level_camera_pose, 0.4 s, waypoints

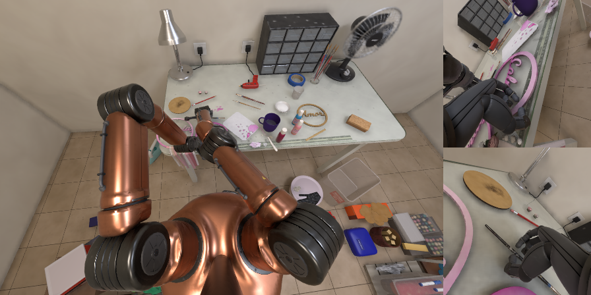R -120 773 629, -11 99 7, 0 -7 100, 9, tips 14 24 90, 15 55 92, 5 37 62, -9 34 56. L -95 774 430, 0 100 1, -46 1 -89, 7, tips 14 -23 90, 15 -50 91, 5 -36 62, -9 -34 56. Camera 771, 0 87 49, 100 0 0
R470693407489599507500493600009t500500500i500500500m500500500r500500500 L476694358500600501454501411007t500500500i500500500m500500500r500500500

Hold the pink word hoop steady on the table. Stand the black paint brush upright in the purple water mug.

R470694407489599507500493600009t501499502m501500500 L476694357500600501454500411006t500502501i501506501r500500499
